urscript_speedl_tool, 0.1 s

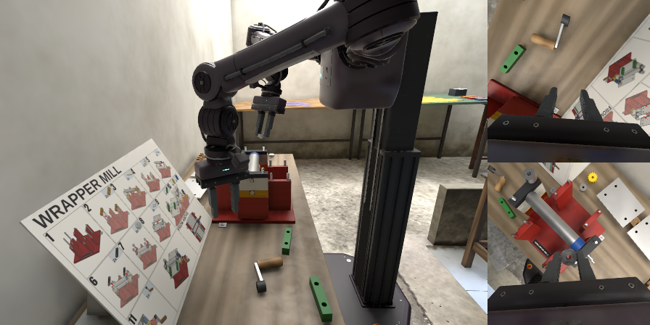R 55 213 881, -25 94 -25, -72 0 70, 27. L -57 307 539, 0 100 0, -90 0 -43, 39. Base. Camera 440, -1 34 94, 100 4 0

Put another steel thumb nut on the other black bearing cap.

speedl(in_tool([-0.004, 0.004, -0.002, 0.00, 0.00, 0.00]), a=5) # right
rq_move(226) # right
speedl(in_tool([-0.005, -0.003, -0.002, 0.00, 0.00, 0.00]), a=5) # left
rq_move(165) # left
set_base([-0.017, -0.115, 0.00])
